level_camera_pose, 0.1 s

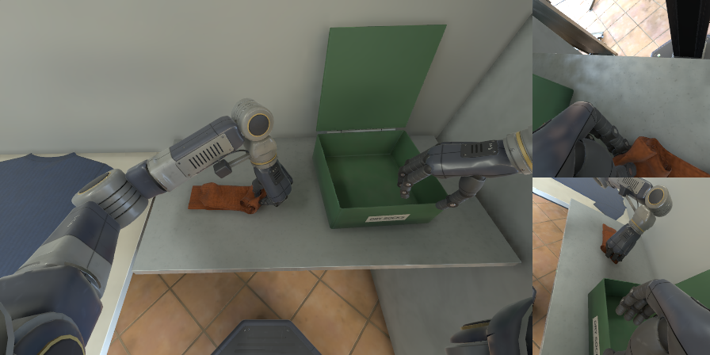R 295 363 239, 0 100 0, -88 0 48, 46, tips 15 17 125, 21 77 125, 4 77 125, -12 78 122, -27 80 110. L -8 512 329, -26 94 22, -73 -34 60, 5, tips 15 -27 124, 21 -46 124, 5 -48 125, -13 -47 122, -28 -49 109. Base. Head 0 52. Camera 544, 0 78 62, 100 0 0
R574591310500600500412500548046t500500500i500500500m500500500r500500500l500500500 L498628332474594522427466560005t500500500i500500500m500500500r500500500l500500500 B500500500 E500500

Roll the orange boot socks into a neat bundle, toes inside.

Rt500499500 L497626332485598512423481560000t504464485i497516492m500511495
